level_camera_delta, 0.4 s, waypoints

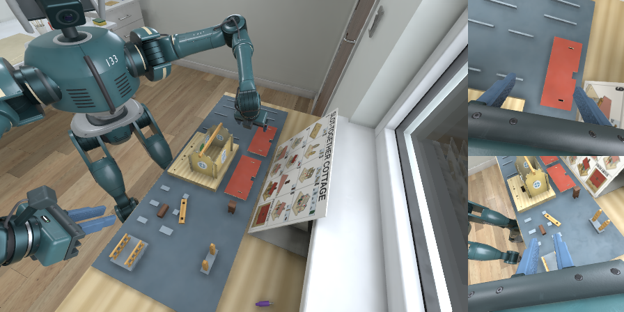R -253 429 188, 41 70 58, 82 -1 -57, 26. L 100 554 638, 18 86 47, 93 1 -36, 98. Base. Camera 679, 4 76 65, 100 -5 0

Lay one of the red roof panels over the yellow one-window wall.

R500500500 L560563533524501490500 B500500500
